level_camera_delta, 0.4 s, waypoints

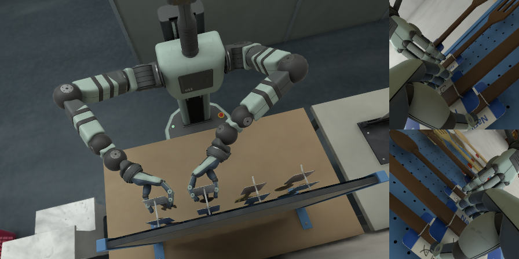R -156 730 82, 28 14 -95, 96 2 29, 44, tips 13 12 104, 17 71 105, 3 65 104, -10 67 102. L -20 729 110, 15 15 -98, 99 -1 15, 44, tips 12 -11 104, 18 -71 105, 4 -65 105, -10 -68 101. Base. Camera 1044, -7 91 41, 100 7 0

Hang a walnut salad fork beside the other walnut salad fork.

R502502492500500500485t500515498i501490499m500498500r500498500 L502504491500500500485t501484499i499511500m500503499r500503500 B500500500
